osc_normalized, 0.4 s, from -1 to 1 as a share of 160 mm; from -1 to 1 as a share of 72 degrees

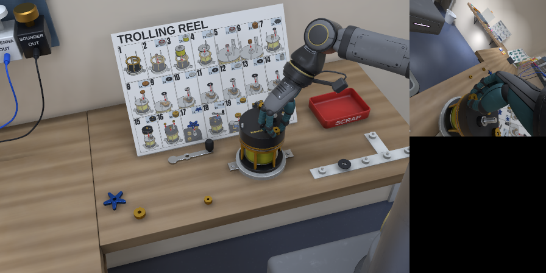R 448 73 964, 1 -1 -100, -22 97 -1, 10, tips 14 28 104, 21 51 105, 4 50 105. Base. Camera -220 350 1658, 70 -13 -70, -23 -97 -6

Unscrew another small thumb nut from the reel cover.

[0.000, 0.001, -0.002, 0.000, -0.001, 0.086, 1.00, 0.001, -0.051, 0.019, 0.007, 0.021, 0.004, -0.001, 0.030, 0.013, 0.000, 0.000, 0.000]
